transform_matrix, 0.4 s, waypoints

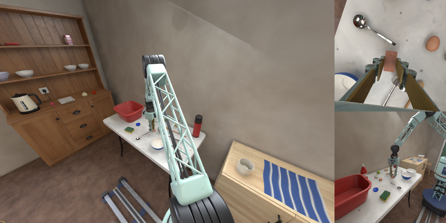R 748 -510 820, 0 0 -100, 34 -94 0, 37. Base. Camera 36 139 1633, 52 -67 -53, -79 -61 0
matrix: 0.941 0.339 0.003 0.748 0.339 -0.941 0.002 -0.510 0.004 -0.001 -1.000 0.820; gripper: 0.037
base: 0.000 0.000 0.000

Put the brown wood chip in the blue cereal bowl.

matrix: 0.941 0.339 0.002 0.697 0.339 -0.941 0.003 -0.480 0.003 -0.002 -1.000 0.862; gripper: 0.027
